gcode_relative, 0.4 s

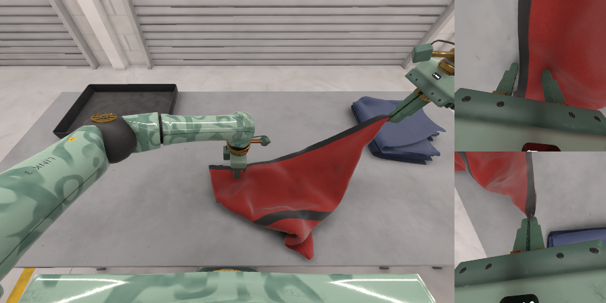R 471 -426 1050, -1 21 -98, 100 2 -1, 3. L 458 -33 813, -2 0 -100, -100 0 2, 42. Base. Head 0 54. Camera 139 0 1362, 58 0 -81, 0 -100 0

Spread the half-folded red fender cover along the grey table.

T1 G91 G1 X0.0 Y0.0 Z0.0 A0.0 B0.0 C0.0 S0.0
T2 G91 G1 X-4.0 Y0.7 Z1.1 A-0.1 B0.2 C0.0 S34.3
